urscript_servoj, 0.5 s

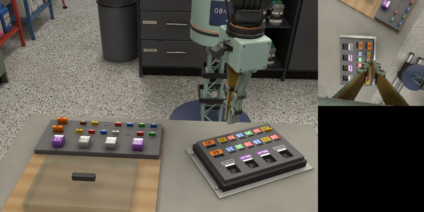R joints 3 58 85 -1 38 -111, 923 -46 110, -1 -1 -100, -94 -33 1, 4. Torso joints 285. Base. Camera 1729 -198 659, -84 -5 -55, -6 100 0
servoj([0.0476, 1.0049, 1.4792, -0.0188, 0.6627, -1.9410])
rq_move(250)
set_torso([0.285])
set_base([0.000, 0.000, 0.0000])

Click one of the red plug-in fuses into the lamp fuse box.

servoj([-0.0777, 1.0395, 1.4372, -0.0061, 0.6658, -1.9073])
rq_move(255)
